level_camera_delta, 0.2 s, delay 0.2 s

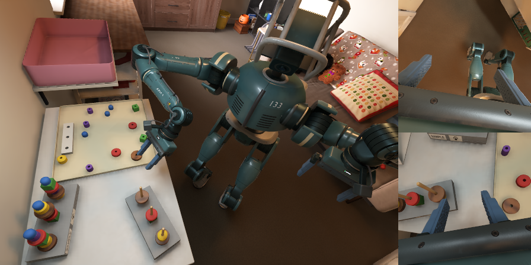R -87 618 371, -52 77 -38, -59 0 81, 57. L 437 458 245, 0 100 0, -81 0 58, 110. Base. Camera 778, 13 76 64, 98 -17 0

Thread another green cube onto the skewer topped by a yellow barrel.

R471520593500500500500 L500500500500500500500 B500500500
